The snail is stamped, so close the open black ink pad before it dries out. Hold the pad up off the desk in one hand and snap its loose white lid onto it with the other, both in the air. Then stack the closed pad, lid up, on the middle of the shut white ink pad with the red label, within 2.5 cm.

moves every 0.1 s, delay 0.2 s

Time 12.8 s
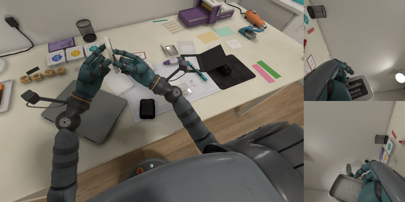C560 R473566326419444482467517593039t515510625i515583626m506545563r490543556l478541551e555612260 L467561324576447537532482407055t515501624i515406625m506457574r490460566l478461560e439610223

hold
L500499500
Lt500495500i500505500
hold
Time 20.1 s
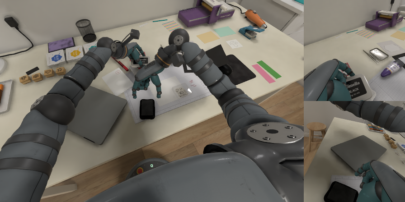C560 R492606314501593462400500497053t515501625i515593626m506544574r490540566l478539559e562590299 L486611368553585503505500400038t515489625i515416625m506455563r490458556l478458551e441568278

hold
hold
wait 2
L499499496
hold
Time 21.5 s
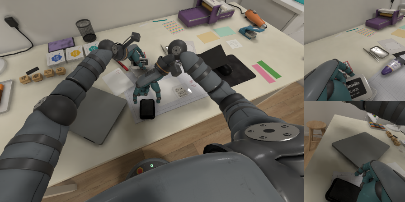C560 R491615312501593462400500497053t515501625i515593626m506544574r490540566l478539559e563592296 L486614367552585502505500400038t515489625i514416625m506455563r490457556l478458551e442569278

R499512494 L500505497
R499507496 L500502497
L500500497
hold
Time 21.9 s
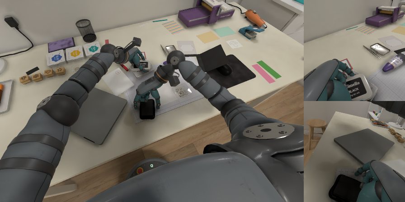C560 R491622310501593462400500497053t515501625i515593626m506544574r490540566l478539559e564595292 L486617368551586503505500400038t515489624i515416625m506455563r490457556l478458551e443569278

R500499499t500501500i500499500 Lt501486499i501515499
Rt500503500i500497500 Lt500495500i500505500
Rt500503500 Lt500501500i500499500
Rt500503500i500497500 Lt500501500i500499500
Rt500503500i500497500 Lt500502500i500498500
Rt500503500i500497500 Lt500502500i500498500
Rt500503500i500497500 Lt500506500i500495500m500500502r500501501l500501501
Rt500503500i500497500 Lt499509500i500493500m500501506r500501502l500502504
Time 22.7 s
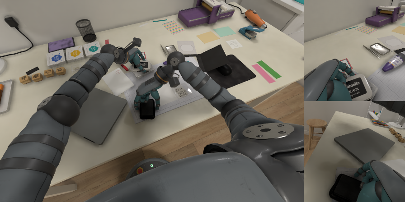C560 R491622310501593462400500497046t515505625i515588626m506544574r490540566l478539559e565595292 L486618368551586503505500400042t515491625i515413625m506455563r490457556l478458551e443569278

Rt500503500i500497500 Lr500502506l500501503
Rt500503500i500496500 Lt500504500m500500506r500501504l501502503
Rt500503500 Lm500500506l501501504
Rt500503500i500501500 Lr500502503
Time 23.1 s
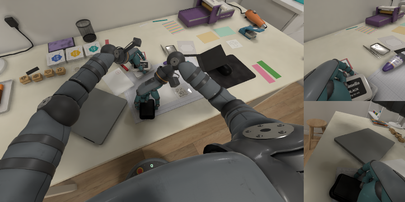C560 R491622310501593462400500497041t515508625i515585626m506544574r490540566l478539559e565595292 L486618368551586503505500400053t515500625i515407625m506456568r490459560l478460554e443569278

Rt500505500i500495500 Lm500500503r500502503l500499503
Ri501493500m500500498r500500498l501500498 Lr500501503l500500502
Rt501505500i501492500m500500497r500500497
Rt500506499i500493499m500500497l500500498 Lr500499501
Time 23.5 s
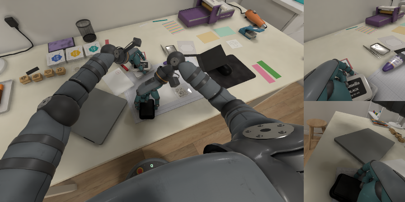C560 R491622310501593462400500497039t515510625i515584626m506544574r490540566l478539559e565595292 L486618368551586503505500400054t515501625i515406625m506456574r490461564l478461559e443569278

R500499499t500507499i500493499m500500498r500501498l500501498 Lr500499501
Rt500509499i500492499m500500498r500501498 Lr500499501
Rt501510499i501490499m500500498l500500498
Rt501511499i501489499m500500498r500501498l500500498
R500499498t500512499i501487499m500500498
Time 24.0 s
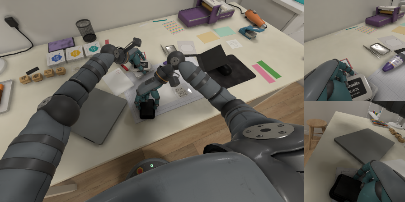C560 R491622310501593462400500497034t515513624i515580625m506544569r490541562l479540556e564595292 L486618368551586503505500400054t515501625i515406625m506456574r490460566l478461559e443569278

Rt500514499i501486498m500500498r500501498
R499499499t500515499i501485498m500501498l500501499
R499499499t501517498i501484498m500501498r499500498
Rt501518497i502483497l500501498
Rt501519497i502481497m500500498r500501498
Rt501520497i502480497r500501498
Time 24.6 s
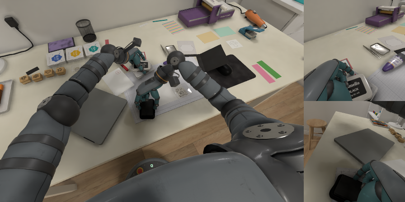C560 R491622310501593462400500497034t515513624i515579625m506545565r490542558l478541553e564595292 L486618368551586503505500400054t515501625i515406625m506456574r490460566l478461559e443569278

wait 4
Ri502480496m500501499r500500499l500500499
hold
hold
L499495498t500506500i500493500e500494502
R499499499 L497491497t500512498i501488498e495492502
L495485497t500510498e492490501
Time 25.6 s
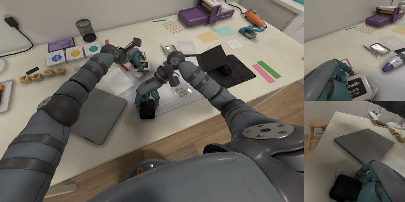C560 R491621310501593462400500497034t515513624i515578625m506546563r490543556l478541551e564595292 L486618368551586503505500400054t515501625i515406625m506456574r490460566l478461559e443569278

L493482496499500499500
R500499498 L491479493499499497500
L488477490498499495500
L485478487497499492500
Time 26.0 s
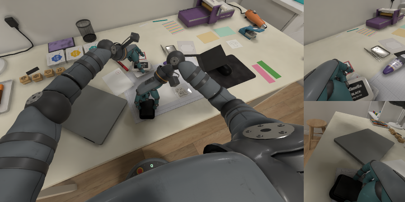C560 R491621310501593462400500497034t515513624i515578625m506546563r490543556l478541551e564595292 L484612367552586502505500400069t515512623i516398625m506456574r490460566l478461559e439565278

L485482483495498489500
L483488480494498487500
L482491478494497485500
L481493476493497484500
